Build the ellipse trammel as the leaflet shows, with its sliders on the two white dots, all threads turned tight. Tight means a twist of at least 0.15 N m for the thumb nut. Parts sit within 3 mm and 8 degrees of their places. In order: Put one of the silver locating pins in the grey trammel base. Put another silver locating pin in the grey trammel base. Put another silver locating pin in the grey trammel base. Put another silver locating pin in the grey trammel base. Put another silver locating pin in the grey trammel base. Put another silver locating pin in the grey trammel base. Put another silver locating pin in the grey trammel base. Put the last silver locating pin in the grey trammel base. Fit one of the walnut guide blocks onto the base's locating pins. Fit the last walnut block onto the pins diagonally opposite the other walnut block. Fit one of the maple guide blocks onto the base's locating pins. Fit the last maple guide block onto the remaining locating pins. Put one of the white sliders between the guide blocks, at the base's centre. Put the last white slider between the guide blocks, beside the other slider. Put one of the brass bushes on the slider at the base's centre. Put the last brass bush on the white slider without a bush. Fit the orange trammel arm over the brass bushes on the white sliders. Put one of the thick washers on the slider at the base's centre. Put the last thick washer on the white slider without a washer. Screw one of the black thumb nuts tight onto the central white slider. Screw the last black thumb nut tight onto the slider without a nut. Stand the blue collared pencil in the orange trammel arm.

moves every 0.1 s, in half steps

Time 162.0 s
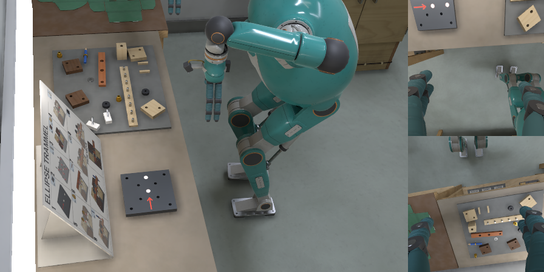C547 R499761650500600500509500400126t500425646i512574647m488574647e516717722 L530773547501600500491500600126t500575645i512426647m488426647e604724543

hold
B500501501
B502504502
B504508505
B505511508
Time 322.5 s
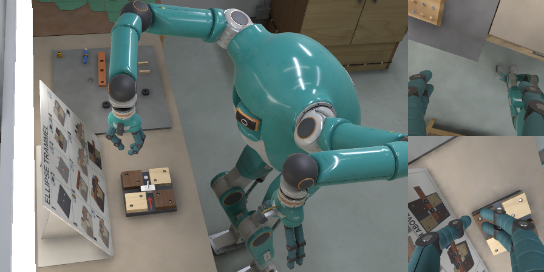C547 R472803525503600504598498481013t500484646i512515646m488515646e473744598 L569773435500600500454500589126t500575645i512426647m488426647e639724460

R437498583499500502500e481500584
R434496583497500503500e486498580
R434496583e492498580
R435498582499500502500e496502575
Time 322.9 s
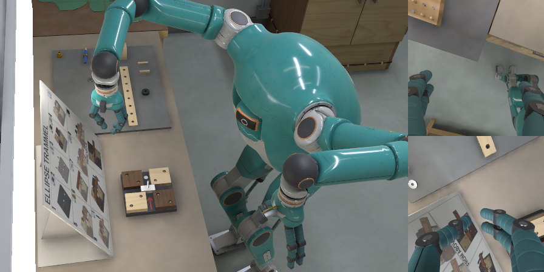C547 R457803544501600502598499481013t500484646i512515646m488515646e470744616 L569773435500600500454500589126t500575645i512426647m488426647e639724460

R438502579499500502500e500502568
R442510574499500502500
R454522560499500502500
R465534544499500502500
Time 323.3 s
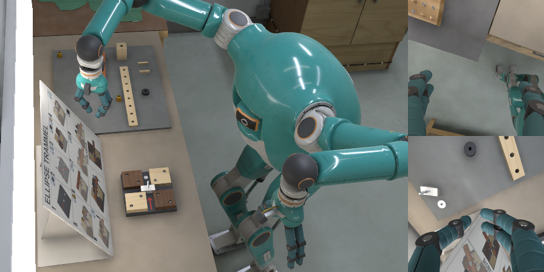C547 R445805560500600501598500481013t500484646i512515646m488515646e470746630 L569773435501600500454500589126t500575645i512426647m488426647e639724460

R480538523
R493532508
R500520500
hold
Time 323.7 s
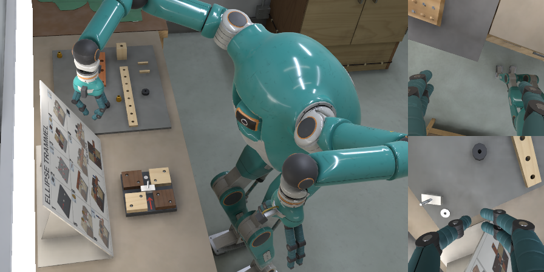C547 R442812563500600500598500481013t500484646i512515646m488515646e470749632 L569773435501600500454500589126t500575645i512426647m488426647e639724460

hold
hold
hold
R497482500
R492466503
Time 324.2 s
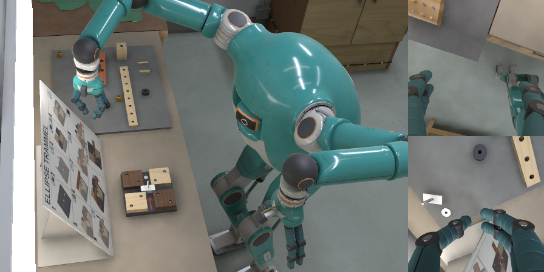C547 R442809563500600500598500481013t500484646i512515646m488515646e470748632 L569773435501600500454500589126t500575645i512426647m488426647e639724460

R471462512
R451466521e503488497
R431480528e501494493
R420496532e498506487
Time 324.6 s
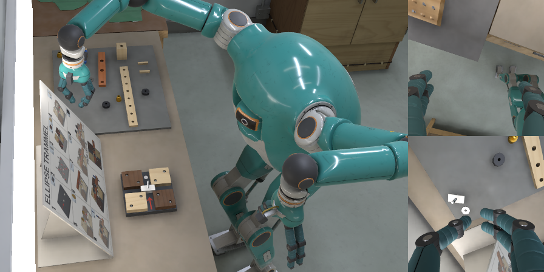C547 R430804568500600500598500481013t500484646i512515646m488515646e470746632 L569773435501600500454500589126t500575645i512426647m488426647e639724460

R431518528e496514489
R448532521
R472538511
R492534503
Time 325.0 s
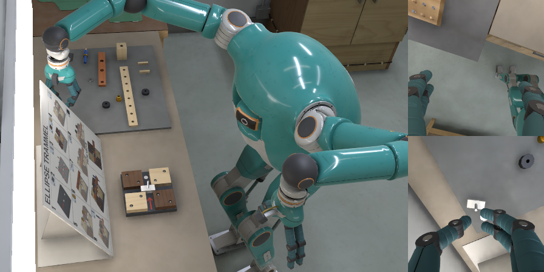C547 R420810572500600501598500481013t500484646i512515646m488515646e469750629 L569773435501600500454500589126t500575645i512426647m488426647e639724460

R500518500499500502500
R500506500
hold
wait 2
R500510500
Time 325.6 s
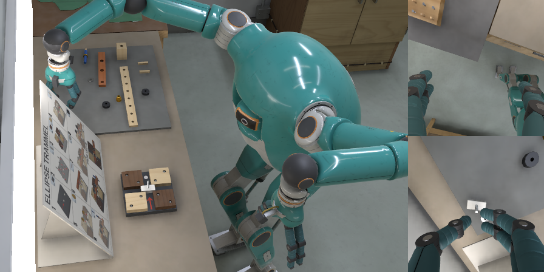C547 R420812572500600500598500481013t500484646i512515646m488515646e469751629 L569773435501600500454500589126t500575645i512426647m488426647e639724460

R500522500
R500530500
R500530500
R500526500
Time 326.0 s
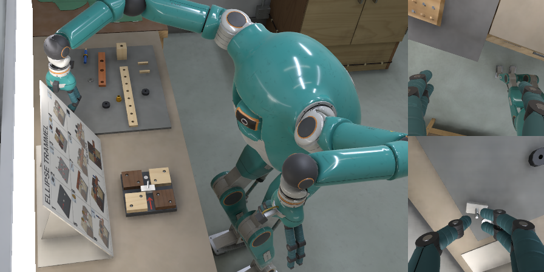C547 R420818572500600500598500481013t500484646i512515646m488515646e468754630 L569773435501600500454500589126t500575645i512426647m488426647e639724460

R500518500
hold
hold
R500500500
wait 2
Rt500505500i500495500m500496500
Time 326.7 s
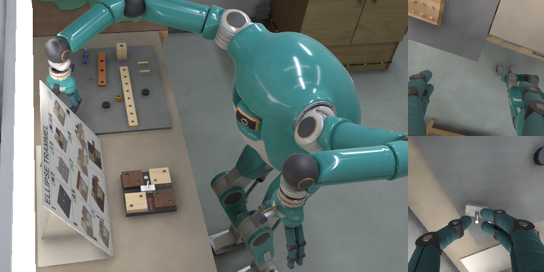C547 R420820572500600500598500481013t500484646i512515646m488515646e468755630 L569773435501600500454500589126t500575645i512426647m488426647e639724460

hold
Rt500506500i500495500m500496500
Rt500506500i500495500m500495500
Rt500505500i500495500
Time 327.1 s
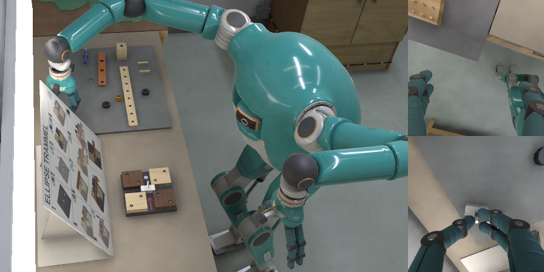C547 R420820572500600500598500481002t500491646i512509647m488511646e468755630 L569773435501600500454500589126t500575645i512426647m488426647e639724460

Rt500504500i500495500m500495500
Rt500500499i500500499m500495500
Rt500503499i500497499m500499500
Rt500506497i500495498m500499499
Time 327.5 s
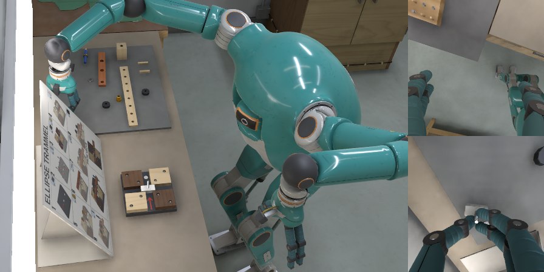C547 R420820572500600500598500481000t500492646i512509647m488506647e468755630 L569773435501600500454500589126t500575645i512426647m488426647e639724460

Rt500510496i500492497m500497498
Ri500491497m500496498
Ri500491496
hold
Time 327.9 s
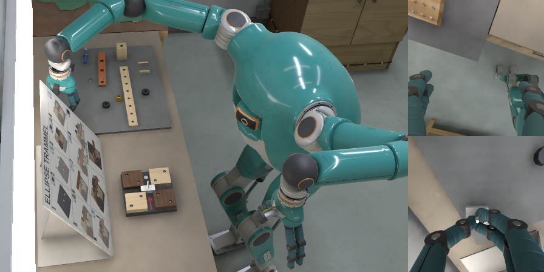C547 R420820572500600500598500481000t500495645i512508647m488504645e468755630 L569773435501600500454500589126t500575645i512426647m488426647e639724460

Ri500490496
hold
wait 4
R500498500
R500492500
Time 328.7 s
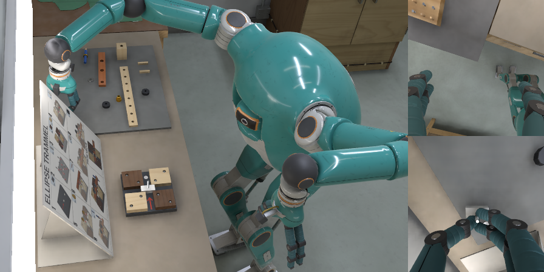C547 R420820572500600500598500481000t500495645i512508647m488504645e468755630 L569773435501600500454500589126t500575645i512426647m488426647e639724460

R500488500
R500488500
R500492500
hold
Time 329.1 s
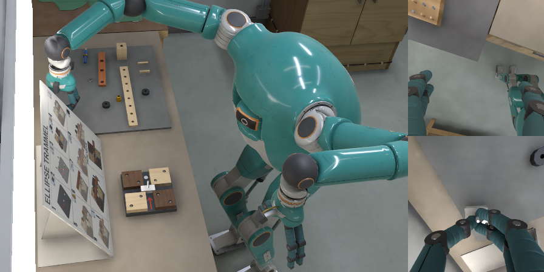C547 R420818572500600500598500481000t500495645i512508647m488504645e468754630 L569773435501600500454500589126t500575645i512426647m488426647e639724460

hold
hold
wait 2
R500490500
R501478498500502500500
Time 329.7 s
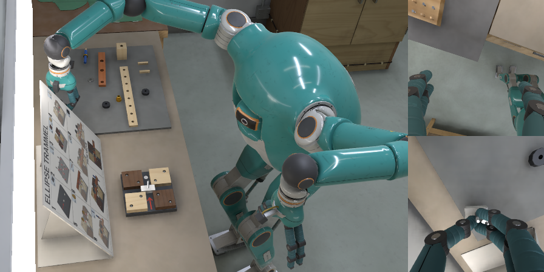C547 R420816572500600500598500481000t500495645i512508647m488504645e468754630 L569773435501600500454500589126t500575645i512426647m488426647e639724460

R506466500500506500500
R515458497497512500500e506474508 Le499500502
R536458492497518500500
R561464487497524500500
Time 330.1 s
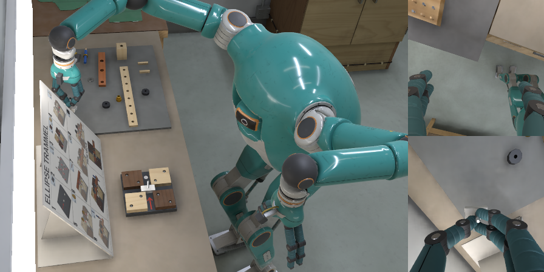C547 R426807570499600499596500470000t500495645i512508647m488504645e469749632 L569773435501600500454500589126t500575645i512426647m488426647e639724460

R581474480494530500500
R592488473494532500500
R594494464494532500500
R590496456494534500500e504484498
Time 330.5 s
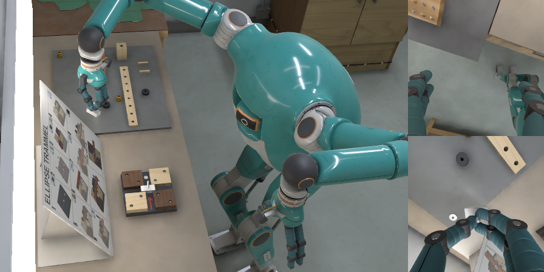C547 R446805563497600494586500448000t500495645i512508647m488504645e471745638 L569773435501600500454500589126t500575645i512426647m488426647e639724460

R582496444494534500500e502482483
R576496436494534500500e497486463
R570498428494534500500e496486449
R565498424494534500500t500506497i500489495e497486436
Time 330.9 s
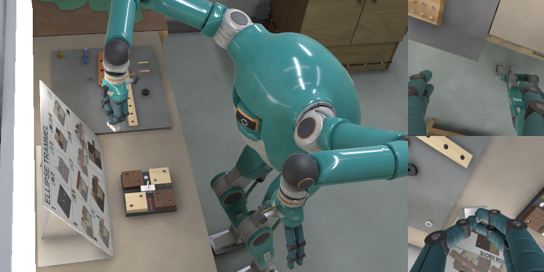C547 R462804549494599491570498428000t500495645i512508647m488504645e471742630 L569773435501600500454500589126t500575645i512426647m488426647e639724460

R565496421493534502500e499486433
R565498421495534503500e503488423
R564498423495534503500e508488417
R562498421495534503500e513486417
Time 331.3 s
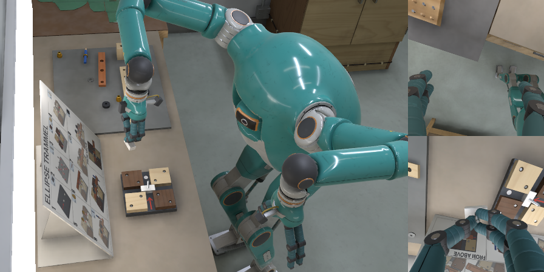C547 R476803531489599490549496413000t500494645i512508647m488504645e472739614 L569773435501600500454500589126t500575645i512426647m488426647e639724460

R559506425496532505500e519488413
R556514432496530505500e521494418
R541526449497526503500e516506435
R527534465497520503500e512510452
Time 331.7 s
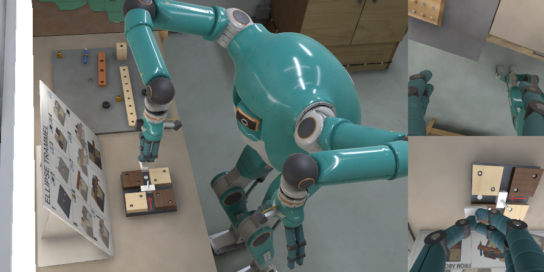C547 R487808518484598491530496405000t500494645i512508647m488504645e476738596 L569773435501600500454500589126t500575645i512426647m488426647e639724460

R514538483499512502500e505510475
R504530495e499510492
R500516500e497508500
R500504500497500500500e499502502
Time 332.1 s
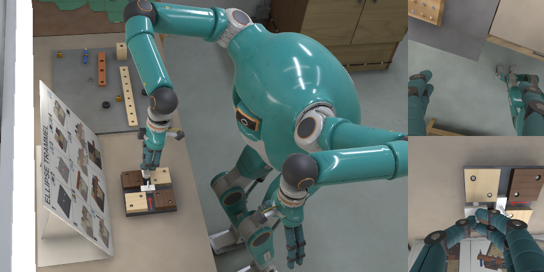C547 R488813516483598491526496404000t500494645i512508647m488504645e477740592 L569773435501600500454500589126t500575645i512426647m488426647e639724460

Re499502502
hold
hold
hold
R501504498499504502500
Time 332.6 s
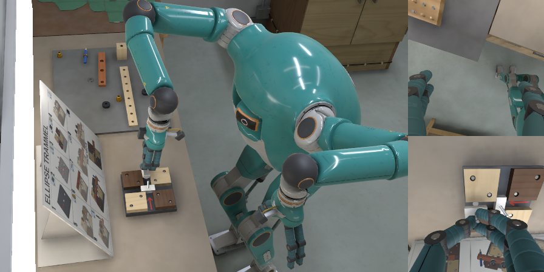C547 R488813516482598490526495404000t500494645i512508647m488504645e476740592 L569773435501600500454500589126t500575645i512426647m488426647e639724460

R501510498497508503500
R503512500497506503500
R500510500
R502506501
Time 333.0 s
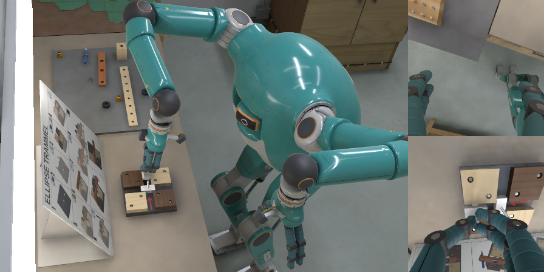C547 R488815516480597489522494403000t500494645i512508647m488504645e476741592 L569773435501600500454500589126t500575645i512426647m488426647e639724460

R504502501
R506500500501500498500
R504500501502500494500
R497502500503500487500
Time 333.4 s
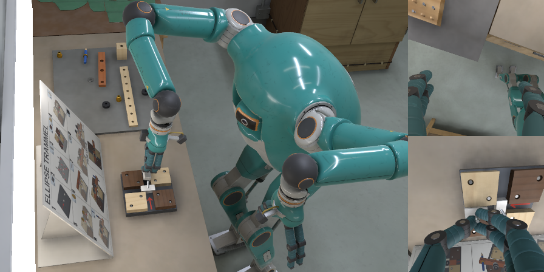C547 R489815516482598490522494403000t500494645i512508647m488504645e476741592 L569773435501600500454500589126t500575645i512426647m488426647e639724460

R491502498504500477500
R490504497505500473500
R489506498505500475500
R493504499503500484500
